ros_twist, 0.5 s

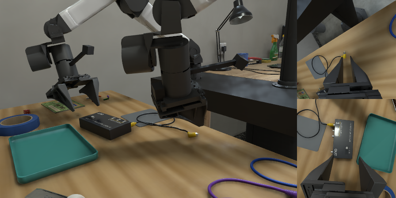R 488 -284 64, -5 44 -90, 98 19 4, 75. L 317 -16 55, -27 -21 -94, 36 88 -30, 22. Camera 686 341 243, -53 -81 -26, -83 56 -4

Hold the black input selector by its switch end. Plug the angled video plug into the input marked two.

right_twist: {linear: {x: 0.000, y: 0.000, z: -0.006}, angular: {x: -0.02, y: 0.04, z: -0.02}}
right_gripper: {position: 0.075}
left_twist: {linear: {x: 0.000, y: -0.002, z: -0.006}, angular: {x: 0.03, y: 0.00, z: 0.01}}
left_gripper: {position: 0.022}
